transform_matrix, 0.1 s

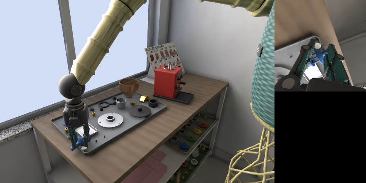R 743 194 849, 1 -2 -100, 85 53 0, 31. Base. Camera 301 628 1327, 38 -83 -42, -91 -42 1
matrix: -0.530 0.848 0.007 0.743 0.848 0.530 -0.016 0.194 -0.017 -0.003 -1.000 0.849; gripper: 0.031
base: 0.000 0.000 0.000

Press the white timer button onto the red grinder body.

matrix: -0.391 0.921 0.008 0.743 0.920 0.391 -0.015 0.195 -0.017 0.002 -1.000 0.845
